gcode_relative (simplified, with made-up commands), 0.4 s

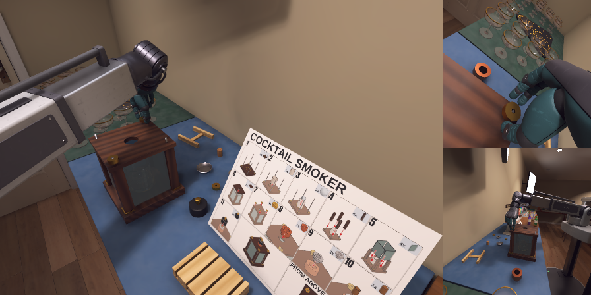R 672 215 1082, 1 -1 -100, 26 97 -1, 34, tips 15 23 122, 24 72 123, 6 72 123, -9 31 78, -18 32 69. Base. Camera 251 -439 1457, 65 52 -56, 61 -79 -2

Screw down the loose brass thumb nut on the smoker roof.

G91 G1 X0.6 Y0.0 Z-0.1 A0.2 B-0.2 C0.2 S30.3
M100 (thumb) -0.2 3.9 0.0
M100 (index) 0.0 -1.4 0.0
M100 (middle) 0.0 -3.4 0.0
M100 (little) -0.5 0.1 0.9
